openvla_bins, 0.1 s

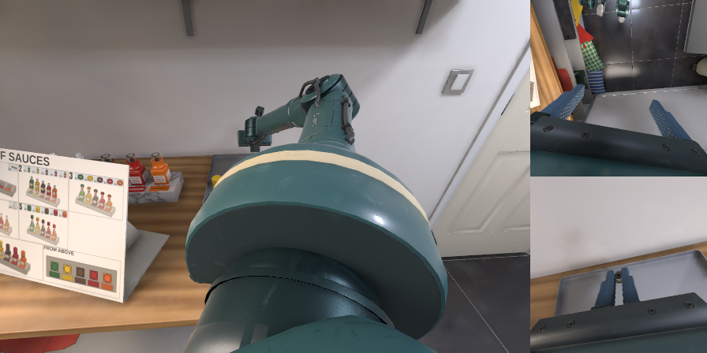R -41 -123 917, -6 6 100, 100 -4 6, 12. L -463 213 -48, 0 81 59, -25 57 -78, 110. Base. Head -76 36. Camera 1398, 0 -81 -59

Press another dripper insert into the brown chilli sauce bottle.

111 128 119 128 121 123 18 128 128 128 128 128 128 255 128 128 128 128 128
